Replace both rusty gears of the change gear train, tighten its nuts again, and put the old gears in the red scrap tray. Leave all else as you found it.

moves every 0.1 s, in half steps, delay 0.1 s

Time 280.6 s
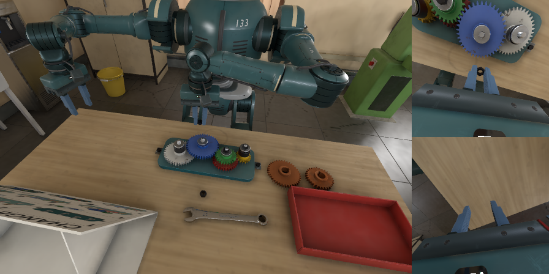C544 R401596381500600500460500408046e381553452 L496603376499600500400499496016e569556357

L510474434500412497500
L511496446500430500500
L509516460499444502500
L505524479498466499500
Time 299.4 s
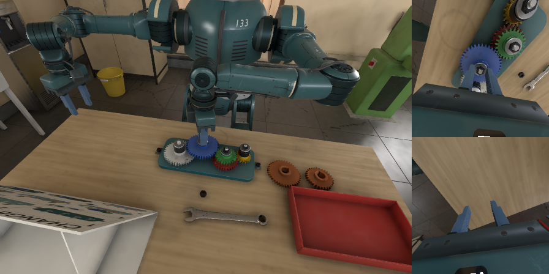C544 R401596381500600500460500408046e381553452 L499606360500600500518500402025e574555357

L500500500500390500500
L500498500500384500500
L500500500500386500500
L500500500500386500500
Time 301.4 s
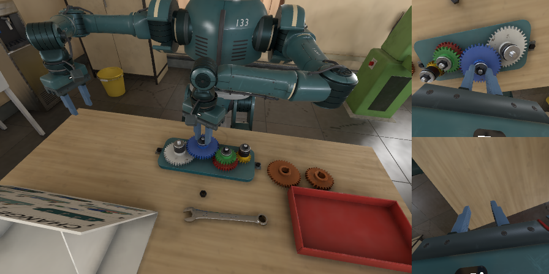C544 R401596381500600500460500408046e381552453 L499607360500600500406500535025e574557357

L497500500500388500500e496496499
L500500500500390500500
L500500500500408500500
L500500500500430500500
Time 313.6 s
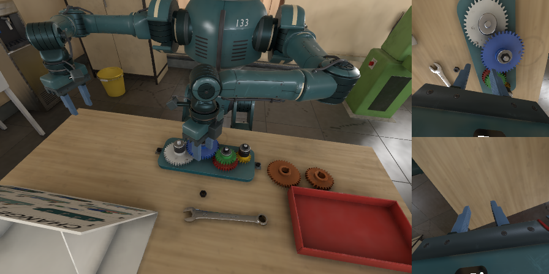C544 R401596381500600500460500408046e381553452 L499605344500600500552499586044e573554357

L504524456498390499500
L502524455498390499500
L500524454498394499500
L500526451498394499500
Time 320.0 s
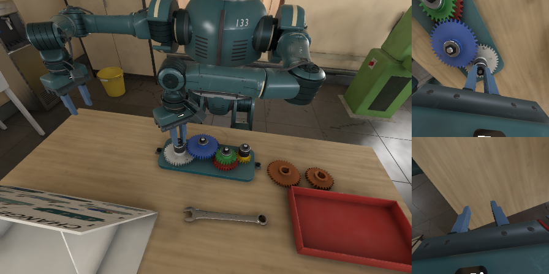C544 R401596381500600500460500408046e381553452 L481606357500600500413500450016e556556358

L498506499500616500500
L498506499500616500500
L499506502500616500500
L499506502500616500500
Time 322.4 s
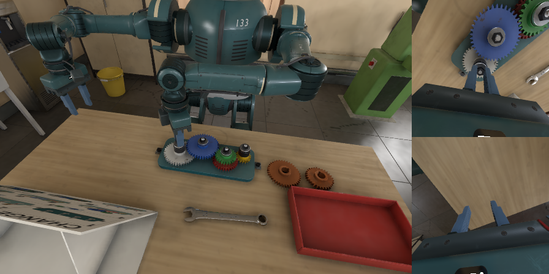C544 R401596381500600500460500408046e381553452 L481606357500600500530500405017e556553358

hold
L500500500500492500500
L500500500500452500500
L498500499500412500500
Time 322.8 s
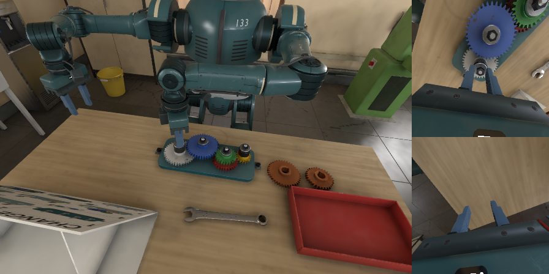C544 R401596381500600500460500408046e381553452 L481606357500600500525500403025e556553358

L498500499500390500500
L497500500500386500500
L500500500500386500500
L500500500500386500500
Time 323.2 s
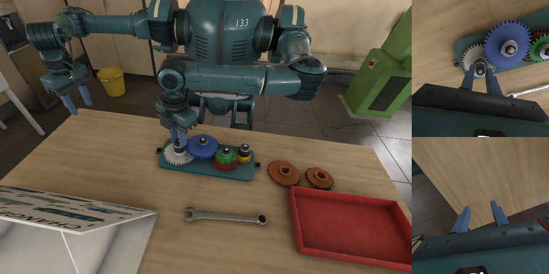C544 R401596381500600500460500408046e381553452 L481606357500600500583500444025e556553358

L500500500500384500500
L500500500500386500500
L500500500500388500500
L500500500500388500500
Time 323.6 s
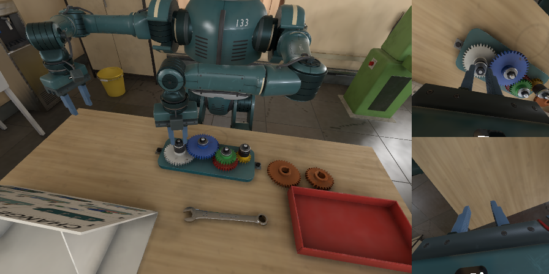C544 R401596381500600500460500408046e381553452 L481606357500600500594500534025e556553358

L500500500498386499500
L500500500498386499500
L500500500500386500500e500506500
L500500500500386500500
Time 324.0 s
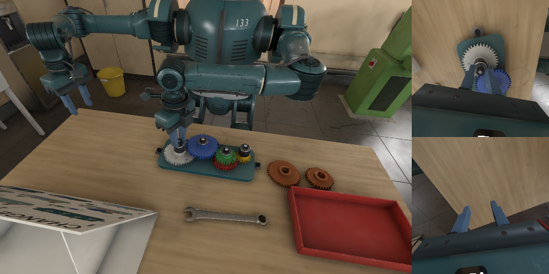C544 R401596381500600500460500408046e381553452 L481606357500600500548500588025e556553358

L501500498500388500500
L500500500500386500500
L500500500500386500500
L500500500500386500500
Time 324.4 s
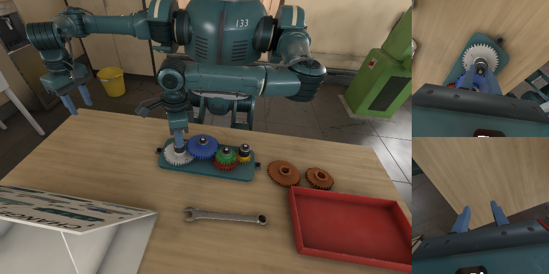C544 R401596381500600500460500408046e381553452 L481606357500600500457500590025e556554358

L500500500498386499500
L500502500498384499500
L500500500500386500500
L500500500500388500500e497510500
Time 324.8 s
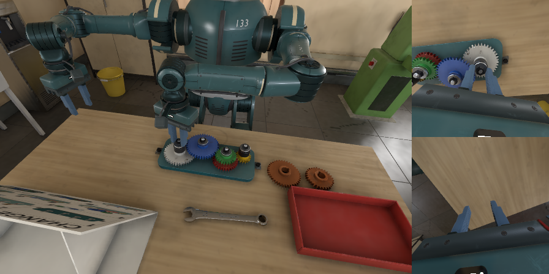C544 R401596381500600500460500408046e381553452 L481606357500600500404500528025e556554358

L500500500500388500500
L499500502500390500500
L500500500500406500500
L500500500500430500500
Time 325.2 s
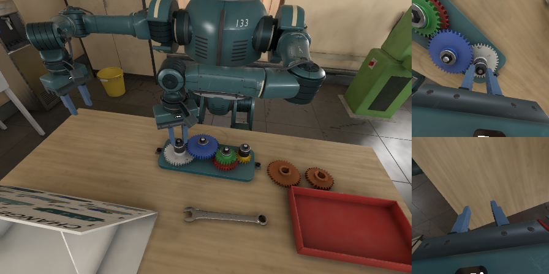C544 R401596381500600500460500408046e381553452 L481606357500600500409500459025e556555358

L500500500500462500500
hold
hold
L500500500501502498486
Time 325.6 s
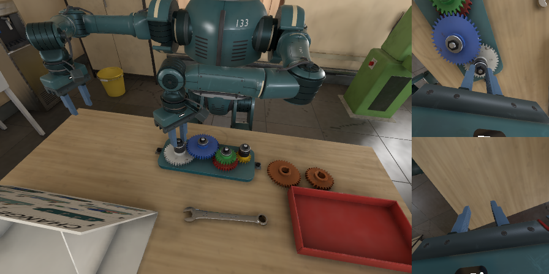C544 R401596381500600500460500408046e381553452 L481606357500600500427500431025e556556358

hold
L500500500500500500500
hold
hold
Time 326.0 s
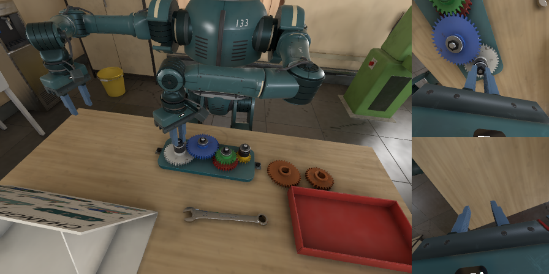C544 R401596381500600500460500408046e381553452 L481606357500600500427500431016e556556359

L500500500500500500494
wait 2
L500500500500546500500
L500500500500592500500
L500500500500614500500
L500500500500614500500
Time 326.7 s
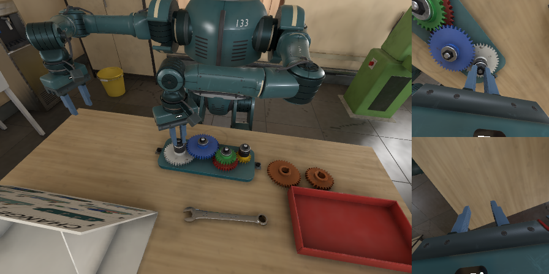C544 R401596381500600500460500408046e381553452 L481606357500600500405500468016e556555359

L500500500502614501500
L500500500502612501500
L500500500502612501500
L500500500500614500500
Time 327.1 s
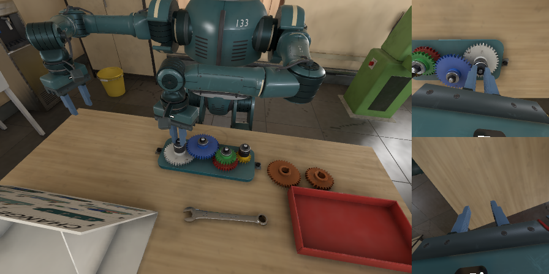C544 R401596381500600500460500408046e381553452 L481606357500600500418500557016e556555358

L500500500500614500500
L500500500502614501500
L500500500502616501500
L500500500502614501500
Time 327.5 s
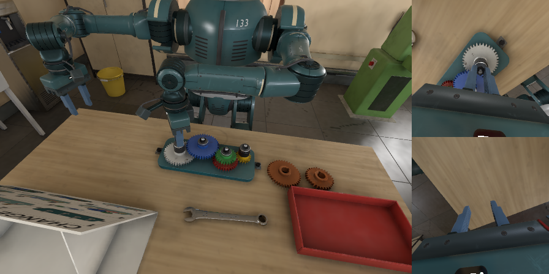C544 R401596381500600500460500408046e381553452 L481606357500600500477500597016e556554358

L500500500502616501500
L499500502502614501500
L499500502502614501500
L499500502502612501500
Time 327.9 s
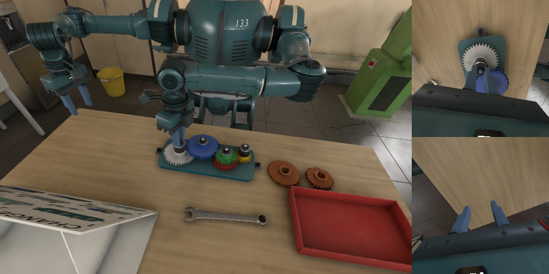C544 R401596381500600500460500408046e381553452 L481606357500600500557500582016e556554358

L499500502502614501500
L499500502500614500500
L499500502500614500500
L499500502503614500500
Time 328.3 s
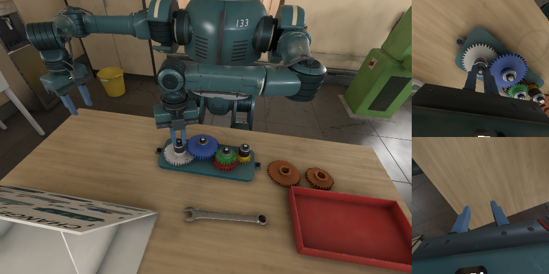C544 R401596381500600500460500408046e381553452 L481606357500600499599500513016e556554358

L500500503503616500500
L502500501500614500500
L502500501500614500500
L502500501500612500500
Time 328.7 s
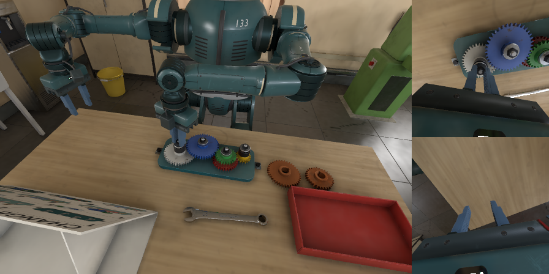C544 R401596381500600500460500408046e381553452 L481606357500600500576500435016e556553358

L502500501500592500500
L502500501500570500515
L502500501501538498508
hold
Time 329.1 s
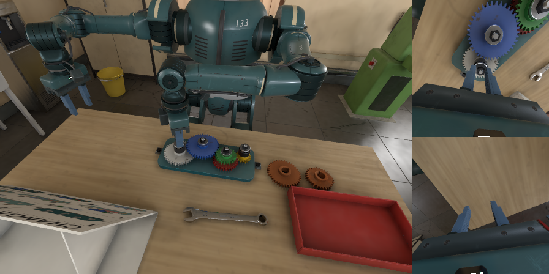C544 R401596381500600500460500408046e381553452 L481606357500600500525500403026e556553358

L498500499500502500500
L500500500500492500500
L500500500500454500500
L500500500500412500500
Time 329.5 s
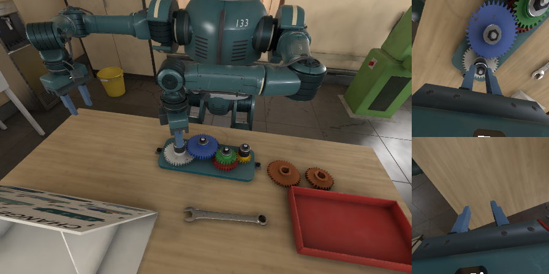C544 R401596381500600500460500408046e381553452 L481606357500600500528500404024e556553358

L500500500500388500500
L500500500500386500500
L500500500500386500500
L500500500500384500500
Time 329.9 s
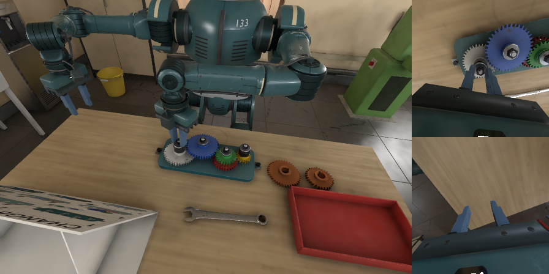C544 R401596381500600500460500408046e381553452 L481606357500600500588500453024e556553358

L500500500498386499500
L500500500498386499500
L500500500500388500500
L501500498500386500500
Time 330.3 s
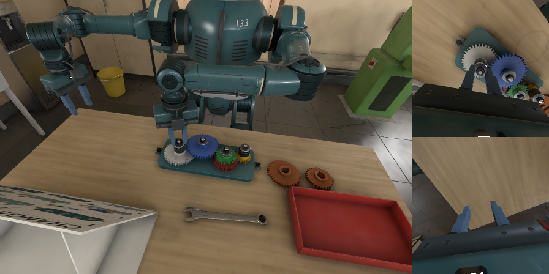C544 R401596381500600500460500408046e381553452 L481606357500600500594500533024e556553358

L500500500500384500500
L500500500500386500500
L500500500500386500500e500506500
L500500500498384499500
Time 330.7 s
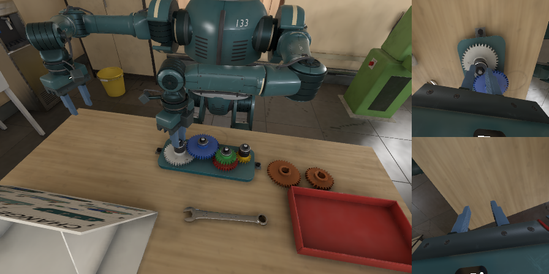C544 R401596381500600500460500408046e381553452 L481606357500600500528500596024e556554358

L500500500498386499500
L500500500500388500500
L500500500500386500500
L500502500500386500500
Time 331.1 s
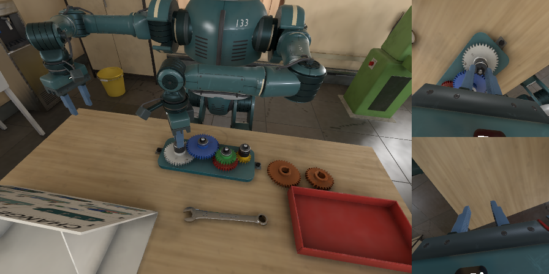C544 R401596381500600500460500408046e381553452 L481606357500600500458500591024e556554358

L500500500498386499500
L500500500498384499500
L500500500500384500500
L500500500500386500500
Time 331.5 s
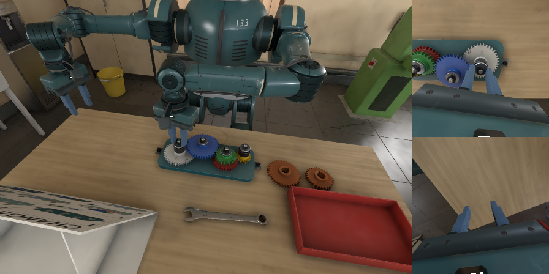C544 R401596381500600500460500408046e381553452 L481606357500600500402500519024e556554358

L500500500500384500500e497510500
L500500500500390500500
L500500500500408500500
L500500500500430500500
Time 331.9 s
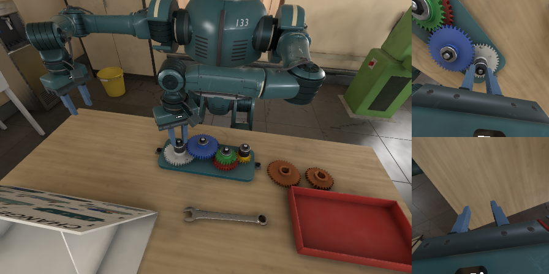C544 R401596381500600500460500408046e381552452 L481606357500600500417500445024e556556358

L500500500500462500500
hold
hold
L500500500500500500487
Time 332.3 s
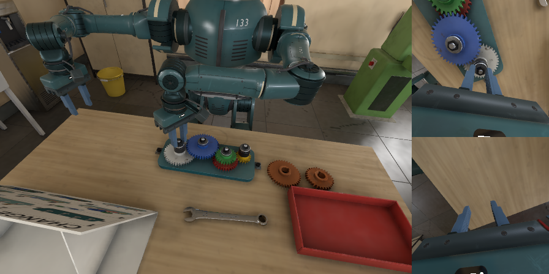C544 R401596381500600500460500408046e381552452 L481606357500600500427500432024e556556358

hold
hold
hold
hold
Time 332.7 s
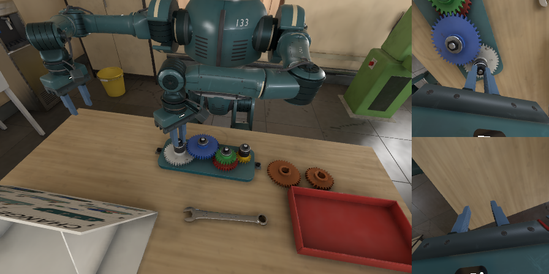C544 R401596381500600500460500408046e381552452 L481606357500600500427500432016e556556358

L500500500500500500494
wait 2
L500500500500546500500
L500500500500592500500
L500500500500612500500
L500500500500614500500
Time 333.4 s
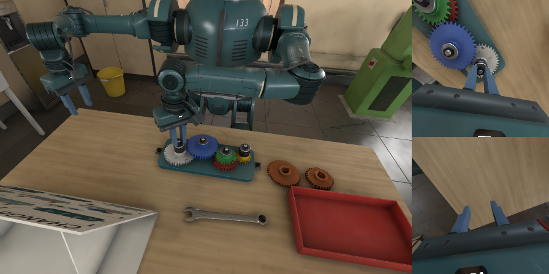C544 R401596381500600500460500408046e381552452 L481606357500600500409500458016e556556358

L500500500500616500500
L500500500500614500500
L500500500500614500500
L500500500500614500500
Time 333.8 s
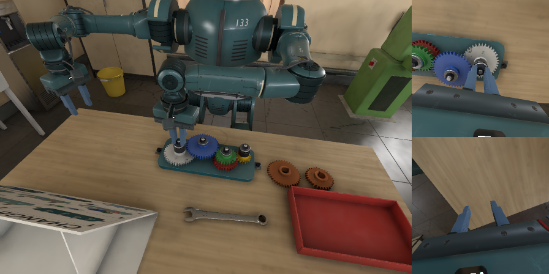C544 R401596381500600500460500408046e381552452 L481606357500600500408500539016e556555358

L500500500500614500500
L500500500500616500500
L500500500502614501500
L500500500502614501500
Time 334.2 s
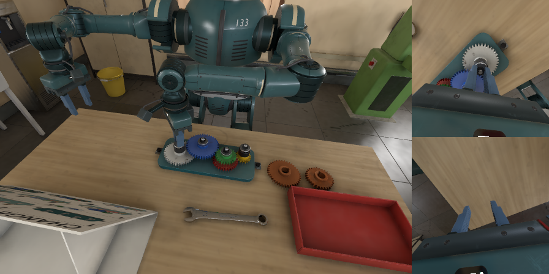C544 R401596381500600500460500408046e381552452 L481606357500600500468500595016e556554358

L500500500500614500500
L500500500500614500500
L500500500500616500500
L500500500500612500500
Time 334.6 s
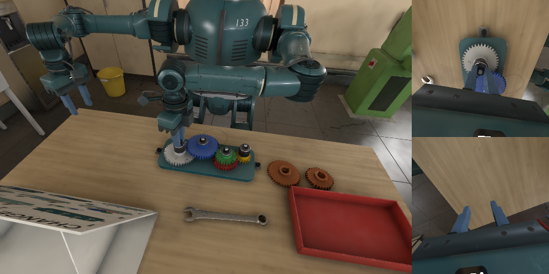C544 R401596381500600500460500408046e381552452 L481607357500600500549500587016e556554358

L500500500501612498500
L500500500501614498500
L500500500500616500500
L500500500502614501500
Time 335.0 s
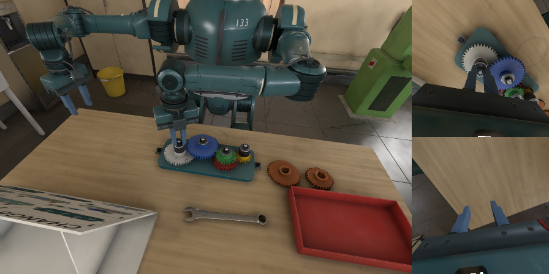C544 R401596381500600500460500408046e381552452 L481607357500600500597500523016e556553358

L500500500502616501500
L500500500500614500500
L500500500500614500500
L500500500500612500500
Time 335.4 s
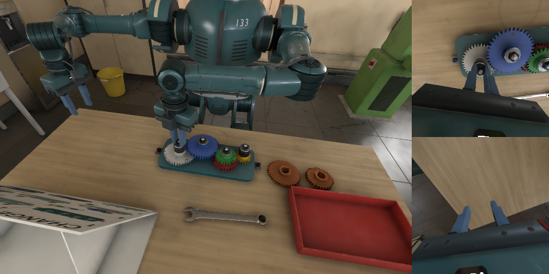C544 R401596381500600500460500408046e381552453 L481607357500600500583500444016e556553358

L500500500500592500500
L500500500500568500514
L500500500500538500509
L500500500500514500500
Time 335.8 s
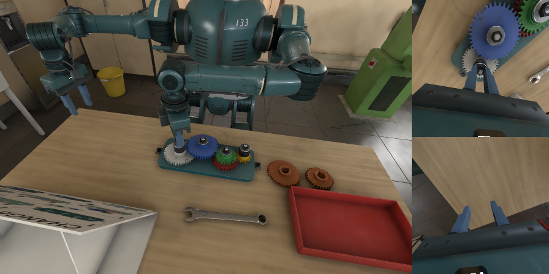C544 R401596381500600500460500408046e381552452 L481607357500600500529500404019e556553358

hold
L500500500500492500500
L500500500500452500500
L500500500500412500500
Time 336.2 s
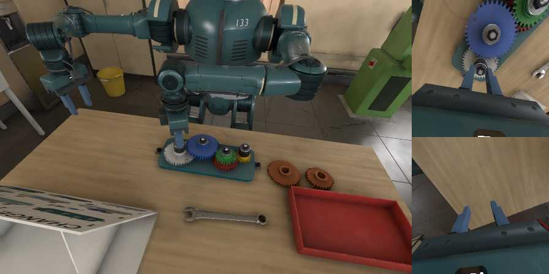C544 R401596381500600500460500408046e381552452 L481607357500600500529500404025e556553358

L500500500500392500500
L500500500500388500500
L500500500500384500500
L500500500500384500500
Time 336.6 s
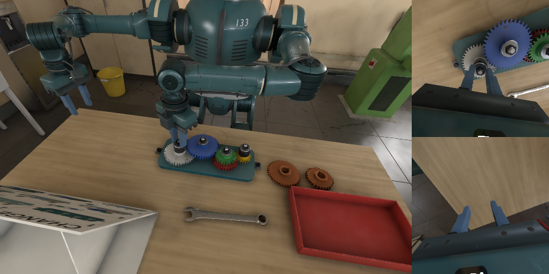C544 R401596381500600500460500408046e381552452 L481607357500600500582500443025e556553358

L500500500500384500500
L500500500500384500500
L500500500500386500500
L500500500500388500500
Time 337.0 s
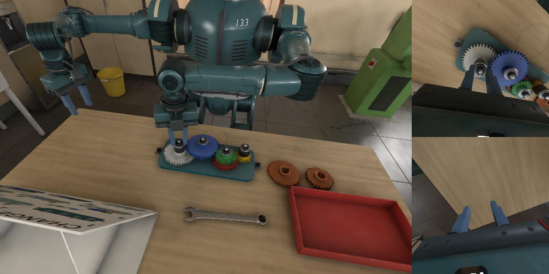C544 R401596381500600500460500408046e381552452 L481607357500600500594500534025e556553358

L500500500500386500500
L500500500500384500500e500508500
L500500500498384499500
L500500500498386499500
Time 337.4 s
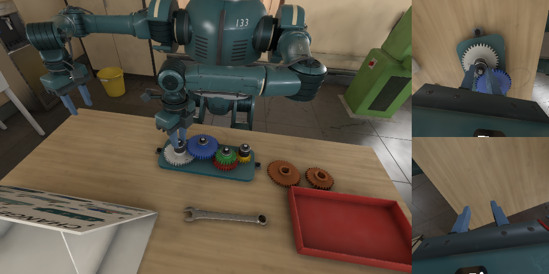C544 R401596381500600500460500408046e381553452 L481607357500600500538500592025e556554358

L500500500500386500500
L502500501500388500500
L502502501500386500500
L500500500500384500500
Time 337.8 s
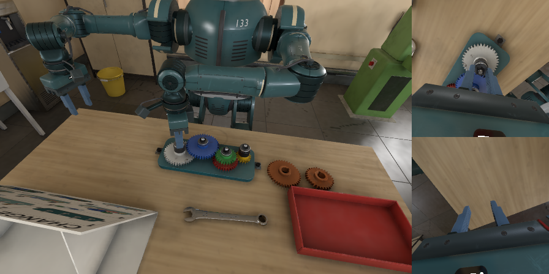C544 R401596381500600500460500408046e381553452 L481607357500600500468500595025e556554358

L500500500500386500500
L500500500500386500500
L500500500500388500500
L500500500501386498500
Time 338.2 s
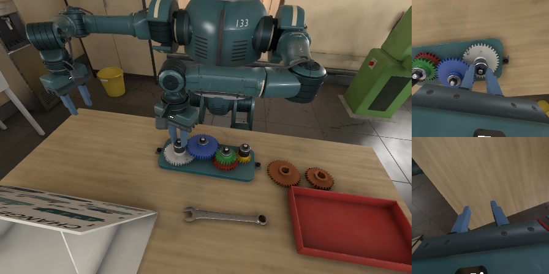C544 R401596381500600500460500408046e381553452 L481607357500600500404500529025e557555358

L500500500500386497500
L499500502498388499500
L500500500500406500500
L500500500500432500500
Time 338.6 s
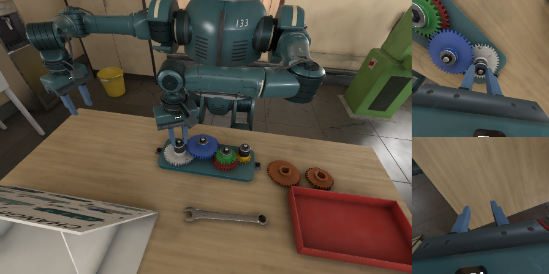C544 R401596381500600500460500408046e381553452 L481607357500600500409500458025e556555358

L500500500500462500500
L500500500500486500500
L500500500
L500500500500500500486
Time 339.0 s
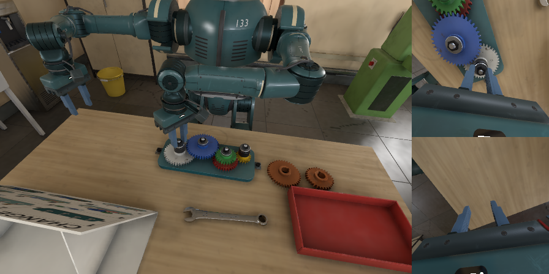C544 R401596381500600500460500408046e381553452 L481607357500600500427500431025e556555358

hold
hold
hold
hold
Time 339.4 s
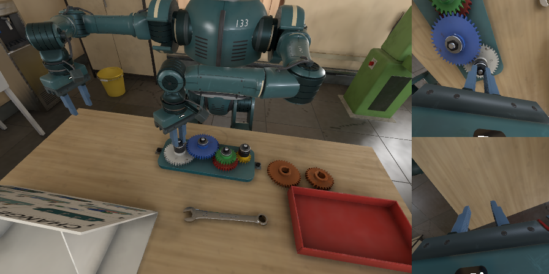C544 R401596381500600500460500408046e381553452 L481607357500600500427500431016e556555358

L500500500500500500494
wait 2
L500500500500546500500
L500500500500594500500
L500500500500614500500
L500500500500612500500
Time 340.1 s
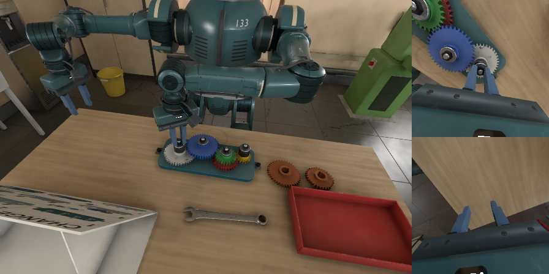C544 R401596381500600500460500408046e381553452 L481607357500600500402500478016e556555358

L500500500500614500500
L500500500500614500500
L500500500500614500500
L500500500503614500500
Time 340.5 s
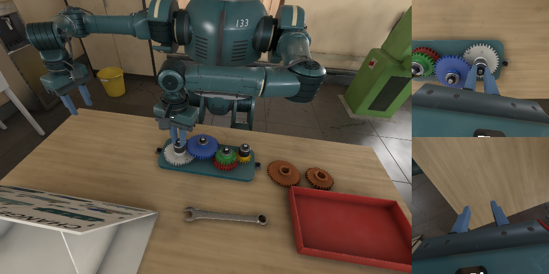C544 R401596381500600500460500408046e381553452 L481607357500600499412500548016e556554358

L500500500503616500500
L500500500500614500500
L500500500499614502500
L500500500502614501500
